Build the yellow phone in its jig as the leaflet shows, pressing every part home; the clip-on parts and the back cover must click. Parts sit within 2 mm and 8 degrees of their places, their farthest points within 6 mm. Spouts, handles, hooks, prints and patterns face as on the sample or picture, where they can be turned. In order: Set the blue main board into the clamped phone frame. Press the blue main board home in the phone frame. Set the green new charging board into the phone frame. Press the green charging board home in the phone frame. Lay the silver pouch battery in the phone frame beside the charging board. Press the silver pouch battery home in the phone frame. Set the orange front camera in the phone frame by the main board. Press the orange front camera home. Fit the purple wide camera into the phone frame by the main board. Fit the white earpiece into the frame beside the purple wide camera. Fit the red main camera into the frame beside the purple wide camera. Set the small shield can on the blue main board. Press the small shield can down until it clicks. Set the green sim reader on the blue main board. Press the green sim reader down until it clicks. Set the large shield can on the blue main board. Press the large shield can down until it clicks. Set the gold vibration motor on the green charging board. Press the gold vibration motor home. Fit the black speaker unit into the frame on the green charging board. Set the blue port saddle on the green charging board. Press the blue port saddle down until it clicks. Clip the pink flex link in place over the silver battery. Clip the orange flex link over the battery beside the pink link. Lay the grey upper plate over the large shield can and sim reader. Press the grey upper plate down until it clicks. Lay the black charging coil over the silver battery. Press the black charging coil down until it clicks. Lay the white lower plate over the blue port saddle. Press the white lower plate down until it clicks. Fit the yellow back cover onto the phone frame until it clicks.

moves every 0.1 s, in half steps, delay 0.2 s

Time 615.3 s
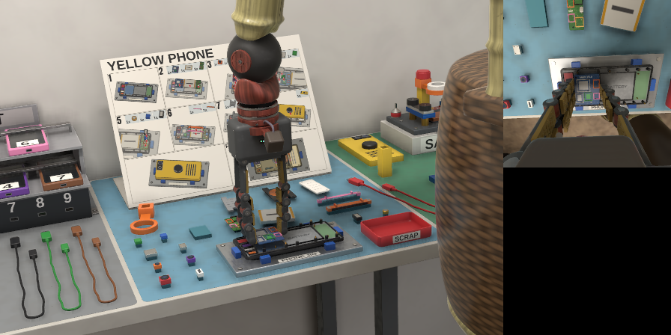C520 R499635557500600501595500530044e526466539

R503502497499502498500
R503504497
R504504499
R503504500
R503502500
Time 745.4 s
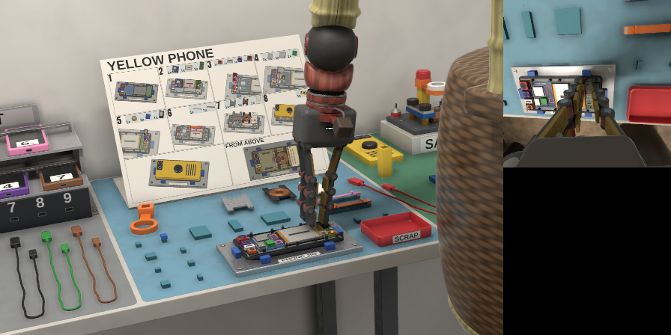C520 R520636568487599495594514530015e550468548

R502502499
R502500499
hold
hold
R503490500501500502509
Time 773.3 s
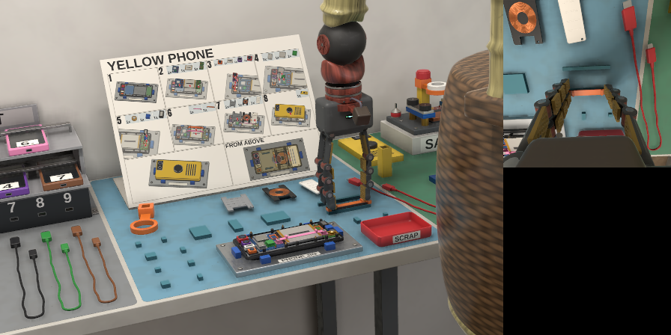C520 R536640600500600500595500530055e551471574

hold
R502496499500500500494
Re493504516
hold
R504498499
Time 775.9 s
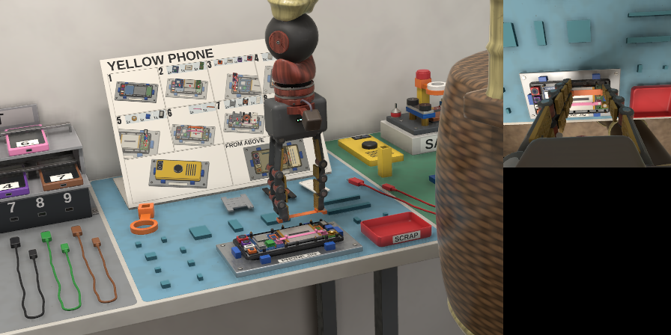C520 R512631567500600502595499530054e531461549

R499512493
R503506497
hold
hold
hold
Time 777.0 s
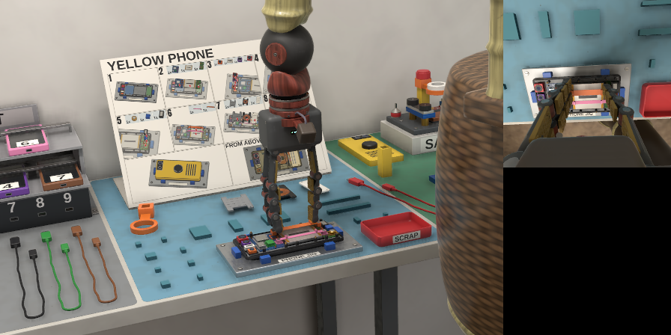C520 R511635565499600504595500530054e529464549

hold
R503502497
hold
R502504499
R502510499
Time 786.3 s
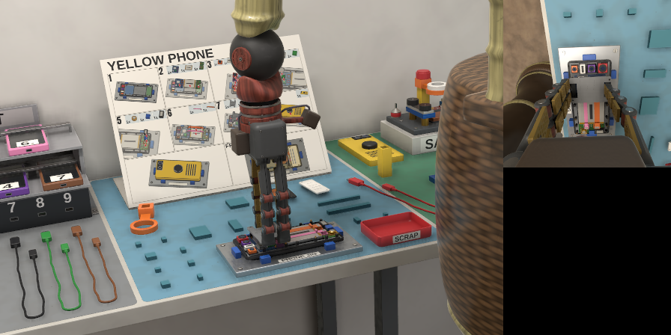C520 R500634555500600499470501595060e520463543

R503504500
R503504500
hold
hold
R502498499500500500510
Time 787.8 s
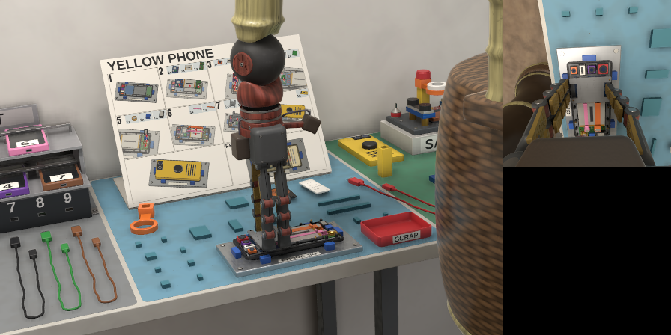C520 R500636555500600500470500596065e520465543

R502492499
R501486502
R497486515
R493490532
R488494546
R487496547
R492500535
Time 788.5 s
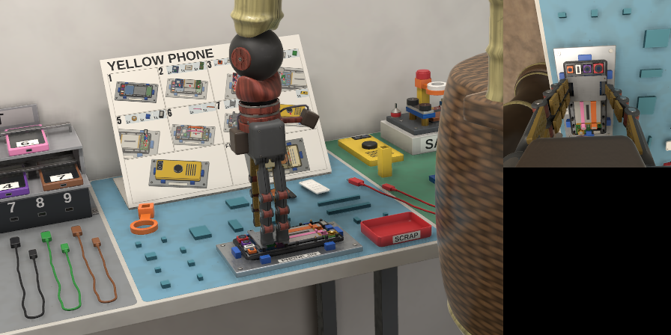C520 R499634558500600500470500596065e521464544

R497504518
R501510504
R500512500
R502514499
R503520500
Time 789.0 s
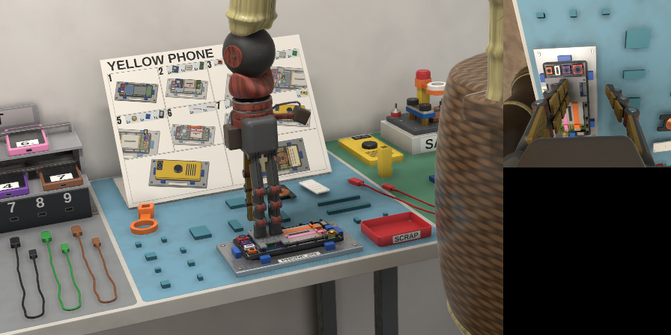C520 R496635566500600499470501595065e521466548

R501524502503500500500
R501528502
hold
R501524504
R501510504
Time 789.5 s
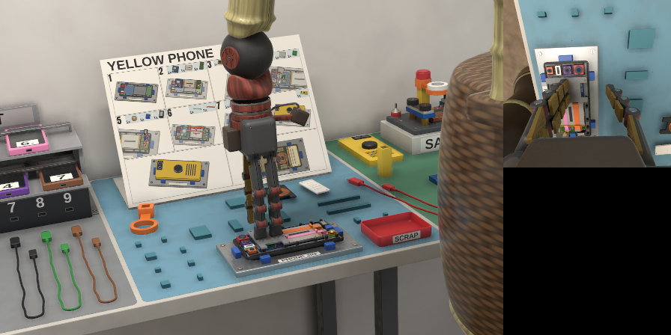C520 R496636565501600497470503595066e521468549

R501496504
R501482504
R503472503
R504472499
hold
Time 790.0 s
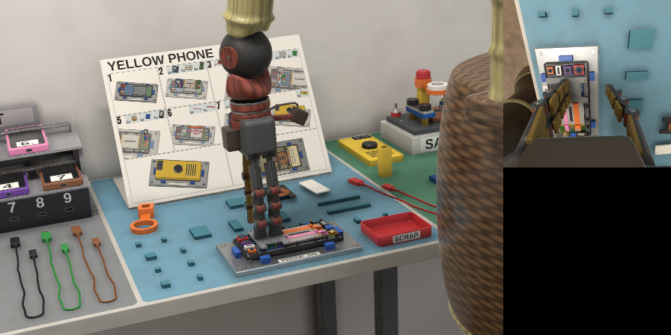C520 R496635566501600498470502595065e522465548

hold
hold
hold
hold
R504492499500500500509
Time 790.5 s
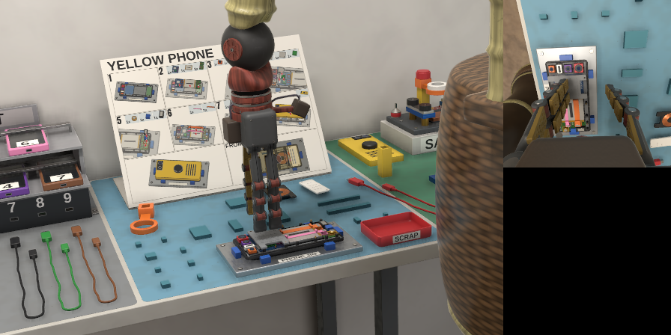C520 R496632565500600500470500595065e522464547

R503488500
R505488509
R507490521
R510494541
R512496562
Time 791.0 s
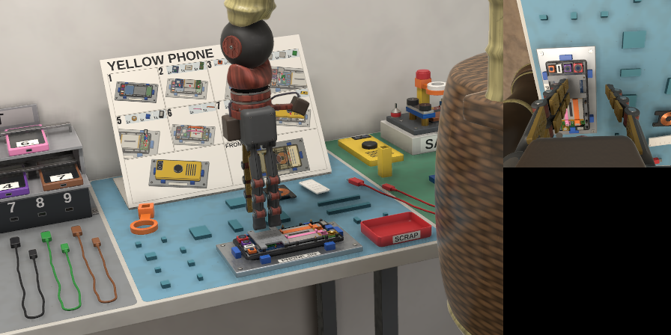C520 R497631567500600500470500595065e524463548

R517498584
R521496602
R525496612
R523496616
R523496616
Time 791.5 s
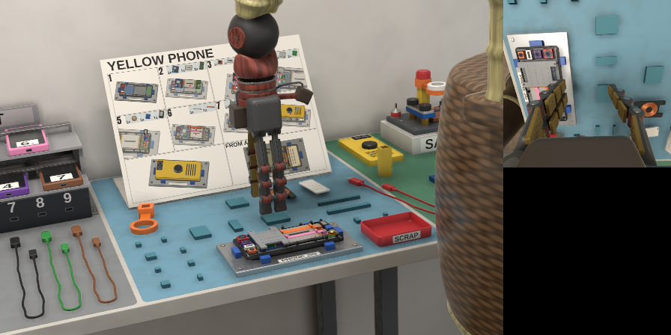C520 R500631586500600499470501595074e531466560

R522498609
R519498596
R515498578
R513508554
R510518534
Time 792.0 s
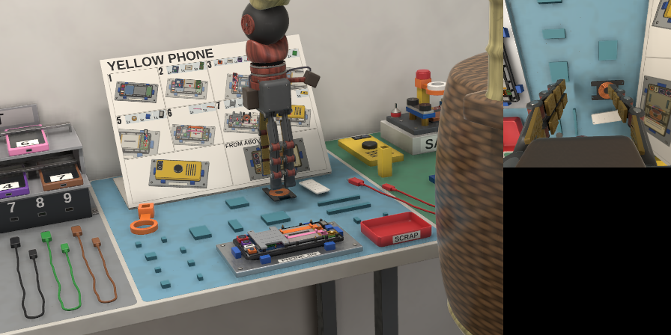C520 R504631611500600499470501595074e537471570

R506526513
R502522506
R503512500
hold
R503498497
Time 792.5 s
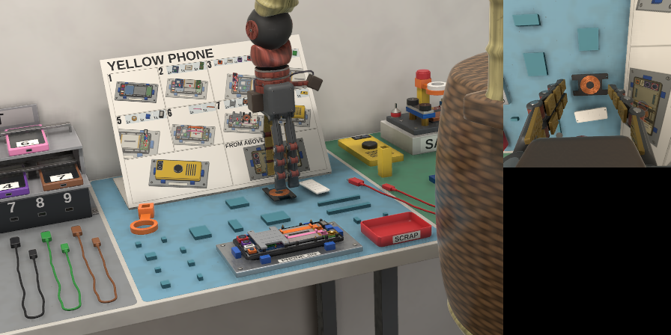C520 R506636619500600500470500595074e539478575

hold
hold
R502504499
R503510497
R503518497
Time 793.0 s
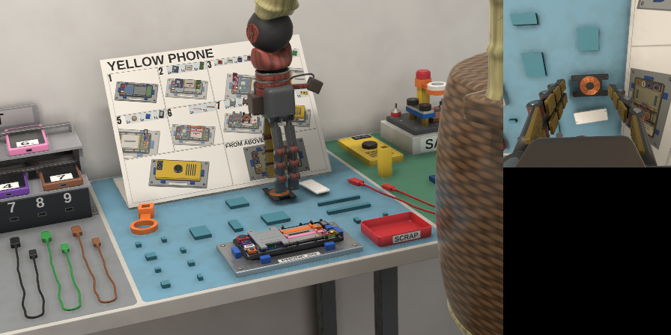C520 R506637619500600500470500595074e539478575

R503518500
R503516500
R502512499
R503506497
hold
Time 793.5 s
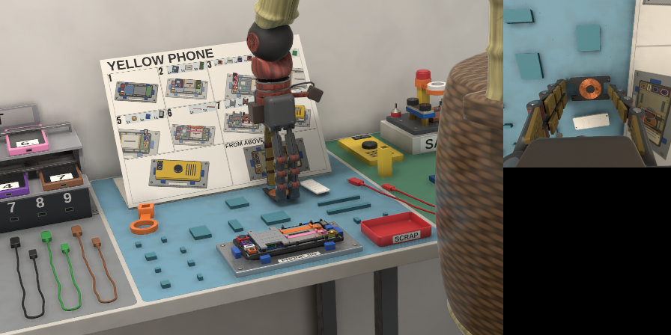C520 R506641619500600500470500595074e538482576

hold
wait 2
R502496499500500500486
Re493508514
R503496500
R503496500
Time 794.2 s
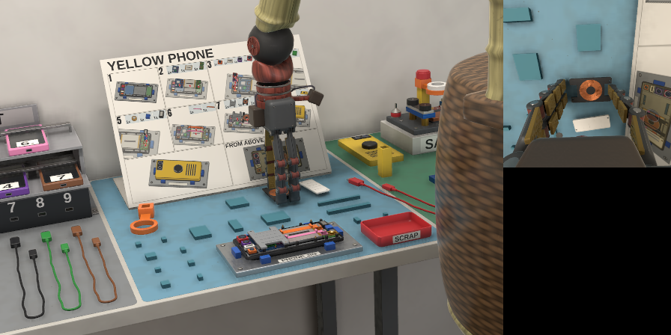C520 R506642619500600500470500595074e538483576

hold
hold
hold
hold
hold
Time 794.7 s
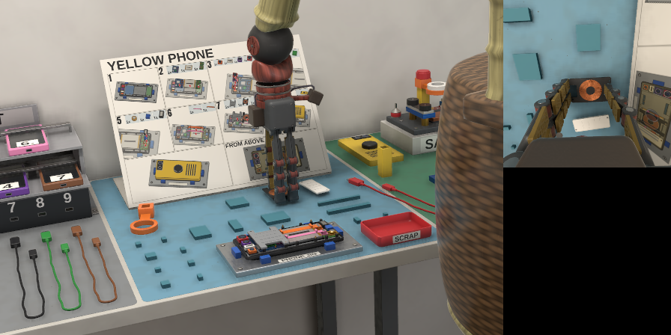C520 R506642619500600500470500595060e538482576

hold
R502484499
R502470499
R502454499
R505448493
R506454479
R506466464
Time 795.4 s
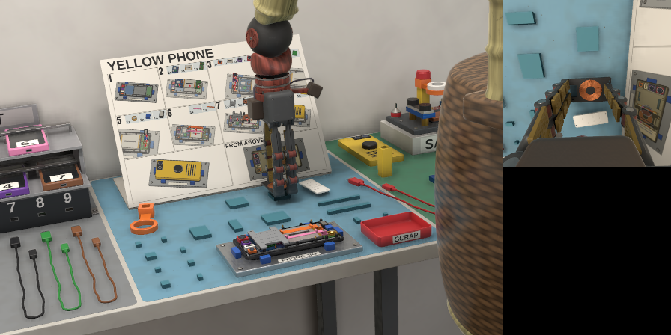C520 R506636619500600500470500595060e539476575

R509482441
R509492423
R514498400
R515496389
R517496382
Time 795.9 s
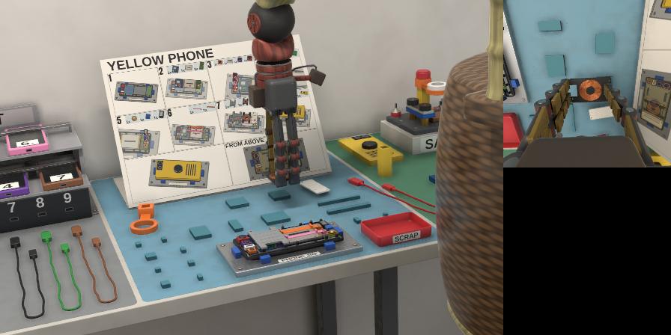C520 R507631606500600500470500595060e537468567

R516496381
R516498381
R515496386
R514498400
R512498417
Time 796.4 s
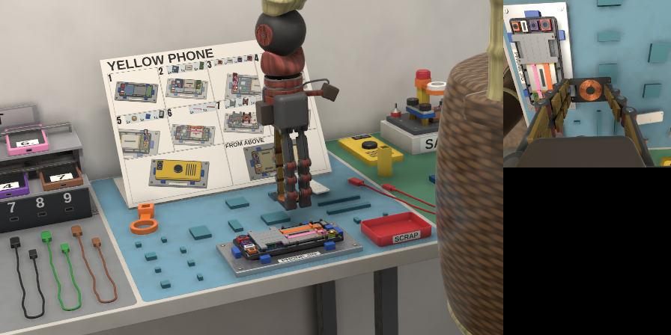C520 R511631577500600501470500595060e531461555

R509502438
R507506458
R505510478
R502512493500500500500
hold
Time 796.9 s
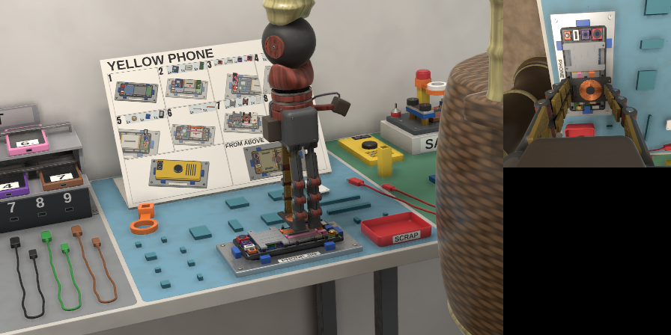C520 R513632560500600500470500595060e527461548

hold
hold
hold
R503498497
hold
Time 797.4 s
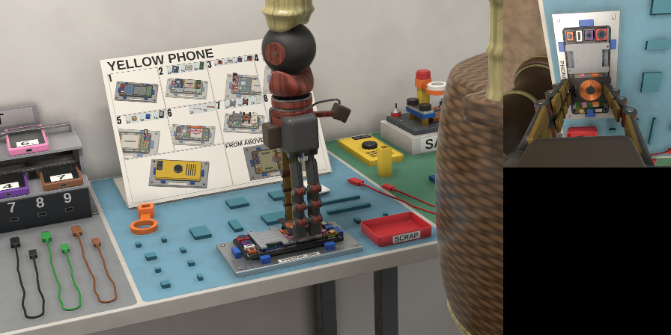C520 R512634560501600500470500595060e527462548

R503500497
R503502497
R505506496
R504508499
R504506499
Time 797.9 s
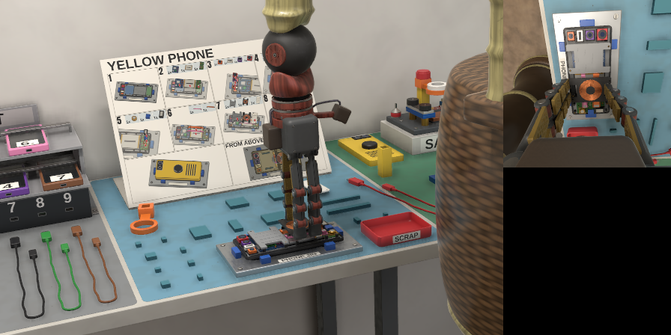C520 R512635560501600500470500595060e527463548

R503504500
R502502499
Re481504515
hold
Re486502514
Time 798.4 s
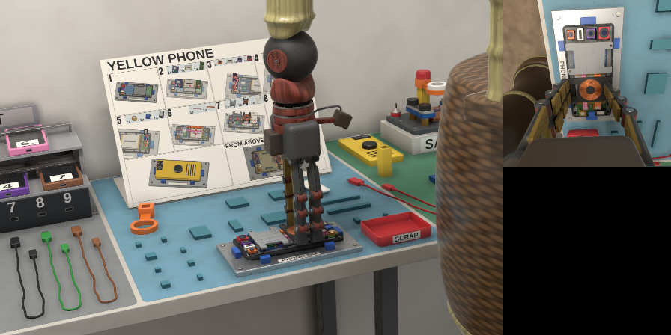C520 R513637559501600500470500595060e526465549

Re487502513
Re487502513
Re487502513
R502496499500500500505
hold
hold
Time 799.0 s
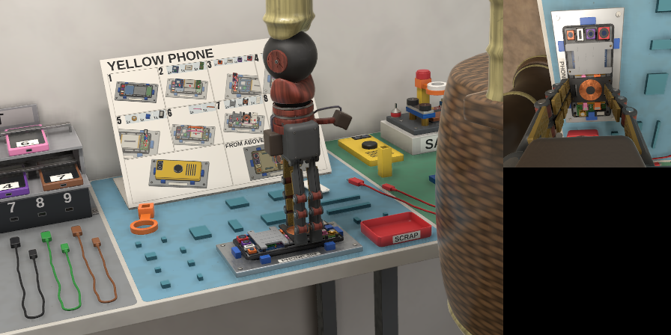C520 R513637559501600500470500595060e526465549

hold
R504498499
R504498499
hold
hold
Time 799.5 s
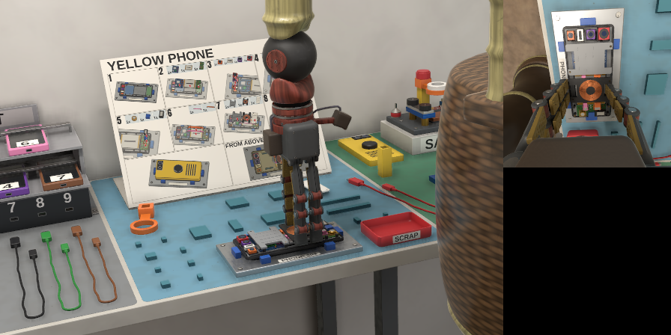C520 R513637559501600500470500595065e525464549

hold
R502490499
R501484502
R497482515
R494488531
R488494546
R487498547
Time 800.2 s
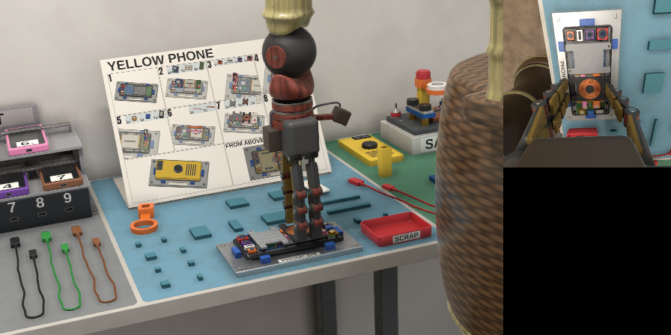C520 R512634561501600500470500595065e527463550

R490502535
R497504518
R501508504
R501510502
R501516502
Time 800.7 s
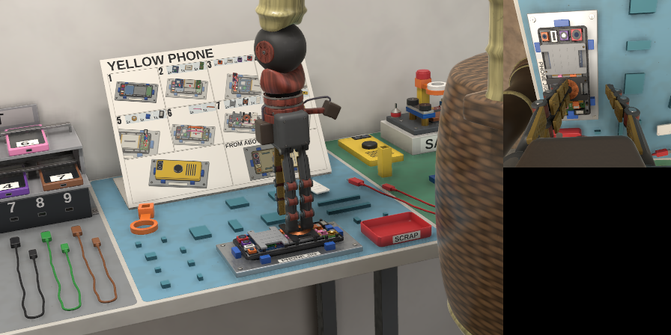C520 R509635570501600500470501595065e528465554

R501520502501500502500
R500526503
R501528504
R499528506
R499524506
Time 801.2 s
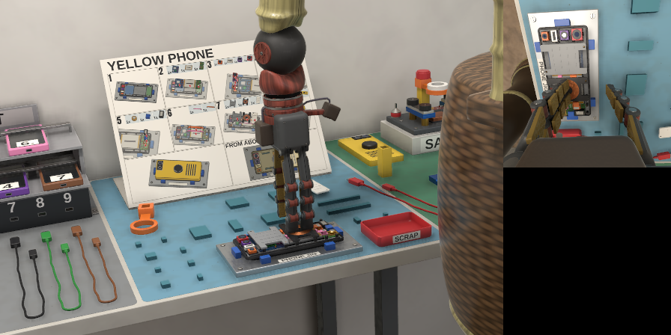C520 R510636569501600497470504595066e527467555

R499510508
R499496508
R501482507
R501472504
R506474498
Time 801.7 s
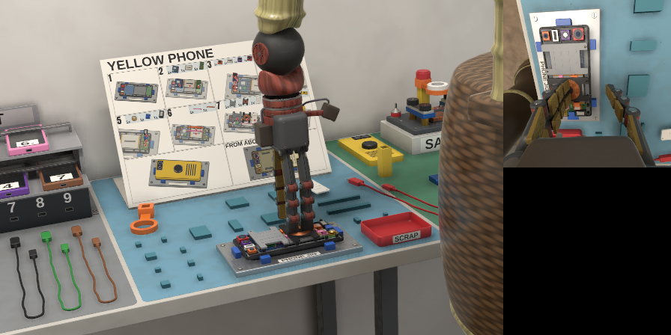C520 R509636569502600496469504595066e527466555

hold
hold
hold
hold
R502496499
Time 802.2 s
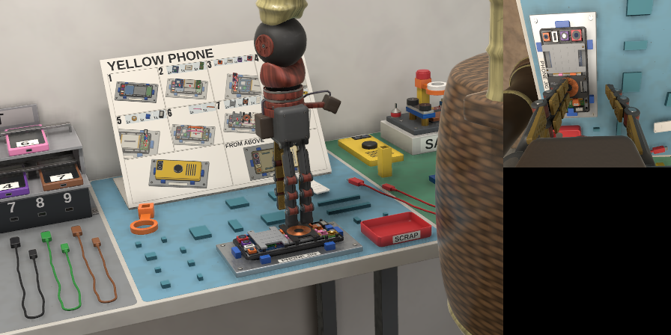C520 R509633570500600500470500595065e529462553

R502494499500500500520
R504492499
R503488500
R506488508
R507490518
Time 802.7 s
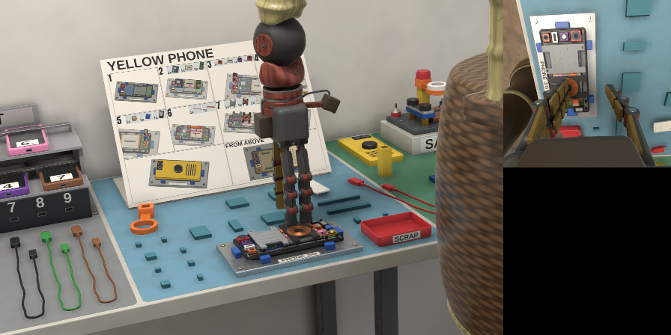C520 R509632570501600500470500595065e529462553

R512494534500498500500
R515496553500496500500
R521496573500494500500
R526496588500494500500
R528496596501494502500
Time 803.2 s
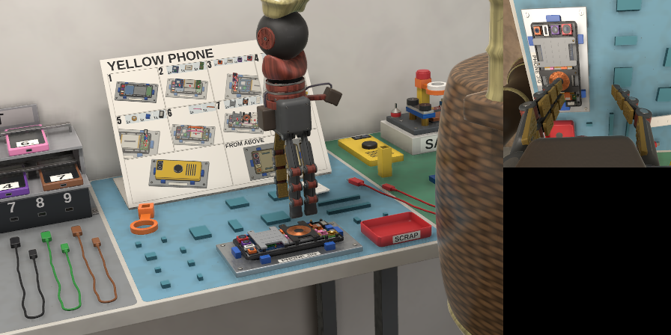C520 R511631578500600500468500595085e534462558

R529498601501494502500
R528498604500492500500
R527496602502492499500
R527496599502494499500
R526496595503494500500
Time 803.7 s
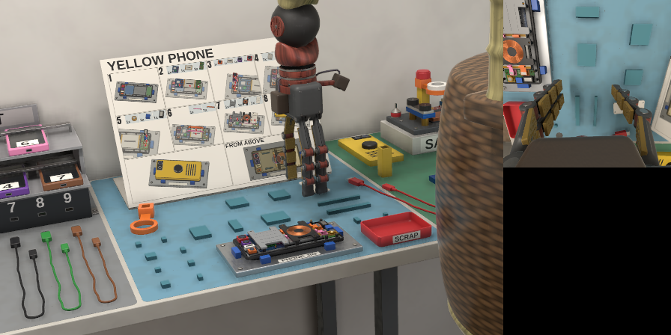C520 R518631603500600499462501593085e543466571

R523498582501494502500
R519500567
R514510545502496499500
R510522528
R506526513
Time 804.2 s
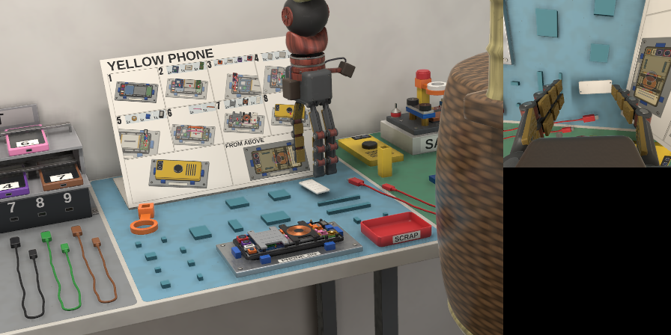C520 R523631624500600499458501591085e550472579

R503522503
R502512499
hold
hold
hold
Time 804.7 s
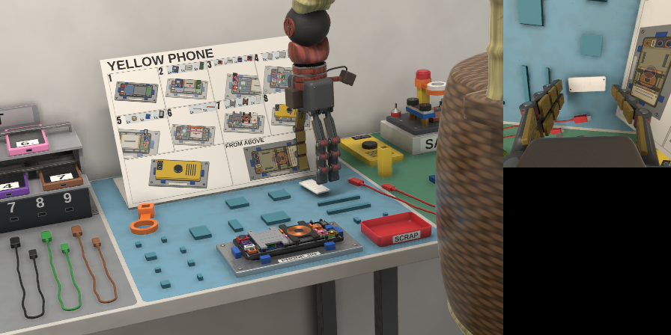C520 R523637626500600499457501590085e549477581

R502502499
R500510500
R502516499
R502518499501500502500
R503516500
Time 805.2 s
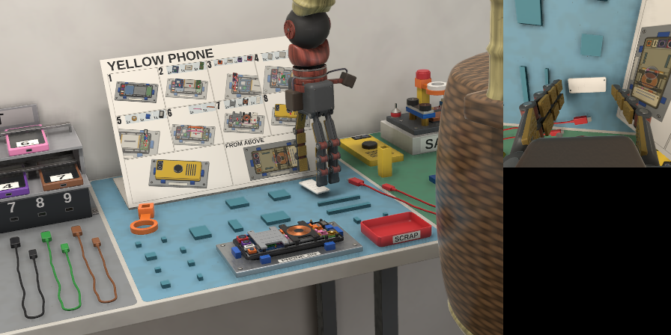C520 R523639626500600500457501590085e549479581

R503512500
R503504500
hold
hold
R502496499500500500483
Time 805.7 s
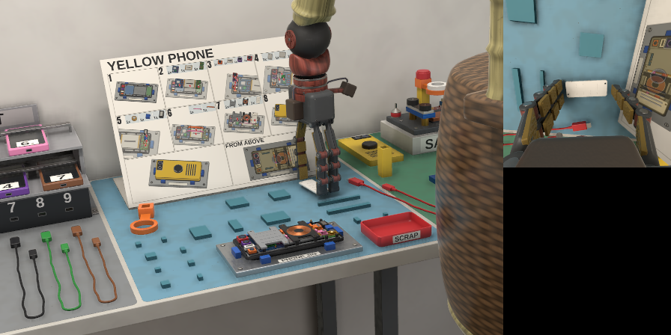C520 R523642627500600500457500590085e549481582

hold
hold
hold
R503496497
hold
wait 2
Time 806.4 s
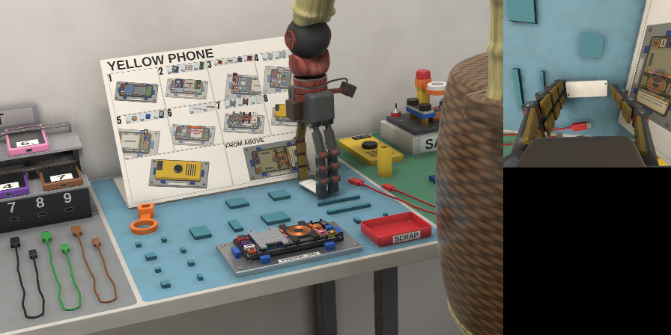C520 R523642626500600500457500590075e549481582

hold
hold
R502484499
R502470499
R502454499
R502448493
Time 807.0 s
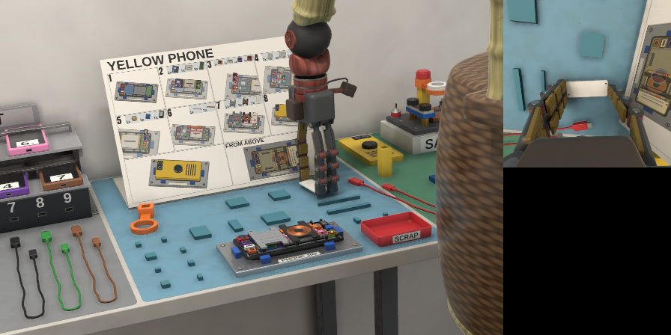C520 R523642626500600500457500590072e549481582

R502454483498502501500
R503468469
R504484448
R502492433500504500500
R501496413500506500500
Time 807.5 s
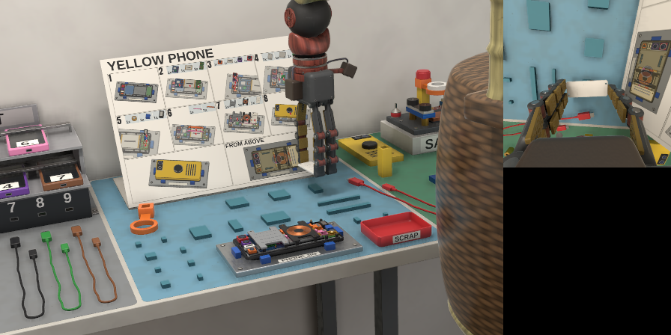C520 R523631622499600500458500591072e549470577

R501496403500506500500
R502496395498506501500
R502496395498506501500
R503498397498508501500
R503498397497506500500
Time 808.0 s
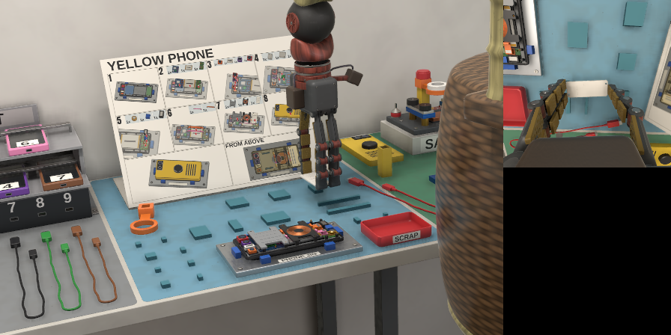C520 R523631600499600500463499593072e545463568

R503498397497506500500
R502496402498506501500
R503496412500506500500
R501496429500504500500
R502504449
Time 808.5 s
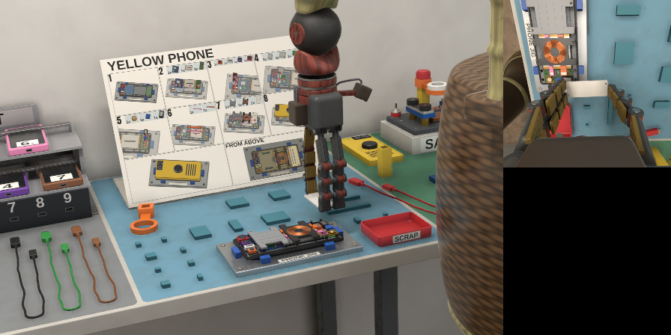C520 R523631577499600500467500595072e539460560

R503510466497502500500
R503514482
R502512493
R503508497
R503500500501500502500
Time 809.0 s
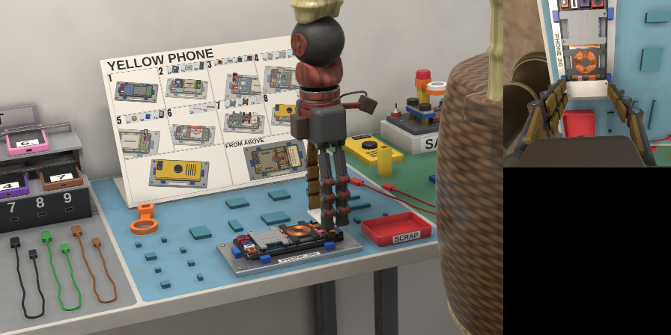C520 R523634564500600499470501595072e535462554

hold
hold
R503498497
R503500497
R503502497
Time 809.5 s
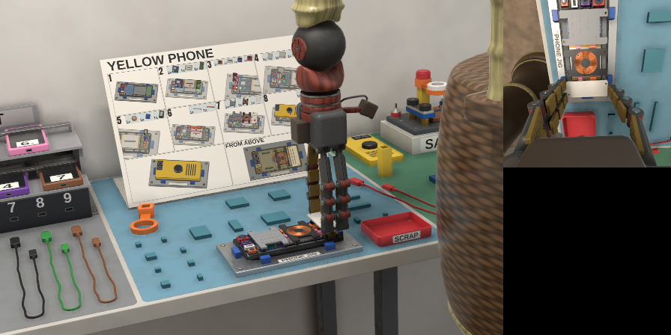C520 R523634565499600500470500595072e535462554

R502504499
R502506499
R503506500
R504504499
hold
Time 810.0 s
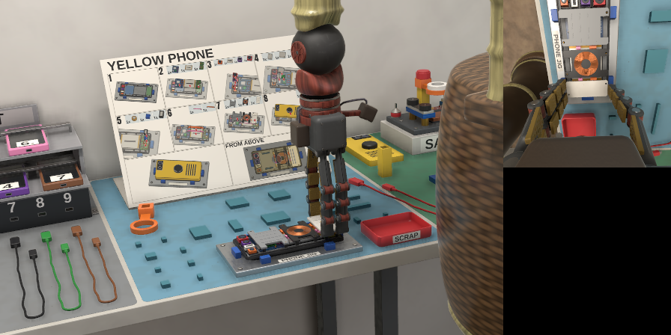C520 R523636564499600500470500595072e534464554

R503500497
hold
hold
R503500497500500500510
R504500499500500500505
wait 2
